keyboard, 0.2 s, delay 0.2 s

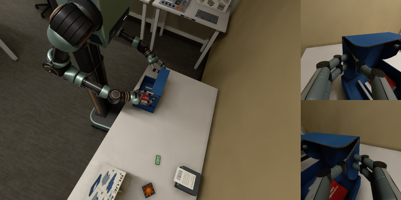R 114 765 455, 94 26 20, 20 2 -98, 4, tips 0 -9 146, 12 14 147, -12 10 146. L 189 765 678, 63 27 -73, -75 -1 -66, 4, tips 0 11 146, 12 -13 148, -12 -9 147. Base. Camera 1753, 12 86 49, 99 -14 0

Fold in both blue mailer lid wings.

R> a3 r2 i2 q7 l2 z13 thumb 0 -8 0 index 0 6 0 middle 0 6 0 L> a3 r1 w1 k2 e8 z10 thumb 0 7 0 index 0 -5 -1 middle 0 -6 0
